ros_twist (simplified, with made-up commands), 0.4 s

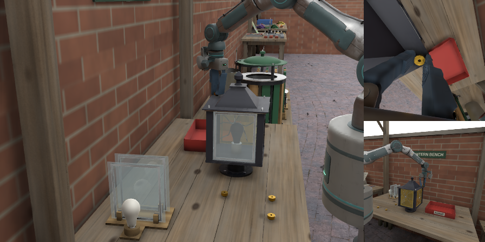R 639 -340 306, 0 0 -100, 77 -64 1, 22. Base. Camera 166 1273 684, 35 -89 -29, -93 -36 -1

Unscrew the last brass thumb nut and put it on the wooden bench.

twist: {linear: {x: 0.004, y: 0.023, z: 0.000}, angular: {x: -0.01, y: 0.00, z: 2.17}}
gripper: {position: 0.018}
cmd_vel: {linear: {x: 0.000, y: 0.000}, angular: {z: 0.000}}
